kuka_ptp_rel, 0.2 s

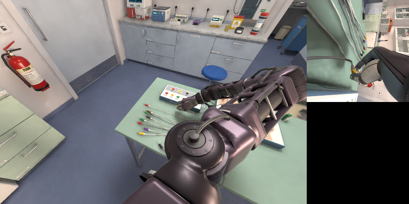R joints 74 118 -125 89 0 53 -7, 203 -512 895, 68 -17 -71, 24 97 0, 2, tips 13 29 105, 13 49 106, 5 37 56, -8 35 50, -18 34 46. Torso joints 692. Base. Head -56 48. Camera 92 -70 1412, 37 -56 -74, -83 -55 0

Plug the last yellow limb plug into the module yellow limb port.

PTP_REL {A1 -1.37, A2 0.23, A3 1.72, A4 0.06, A5 0.24, A6 0.33, A7 1.93}
GRIP(0.0)
SET_thumb({thumb_x 0.2, thumb_y 3.3, thumb_z -2.0})
SET_index({index_x 1.1, index_y -3.4, index_z -1.7})
SET_middle({middle_x 0.0, middle_y 0.5, middle_z -1.1})
SET_ring({ring_x -0.4, ring_y 1.1, ring_z -0.1})
